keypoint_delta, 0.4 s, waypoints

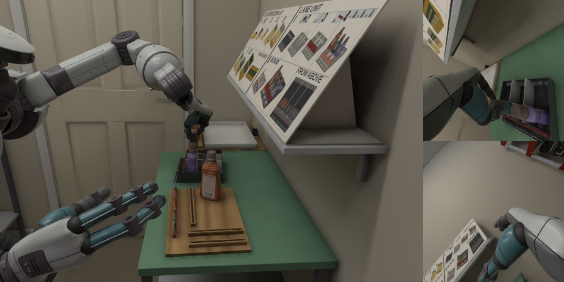R -137 257 422, 57 -17 80, 72 -36 -59, 119, tips 21 -14 152, 30 130 154, 6 130 155. L -58 383 1082, -22 92 33, -74 6 -67, 12, tips 22 -35 153, 23 -77 155, 9 -56 79. Camera 548, 1 36 93, 100 -2 0

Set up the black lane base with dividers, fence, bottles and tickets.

R500500500 L499520500509499507492501491t502483495i502516495m500500500
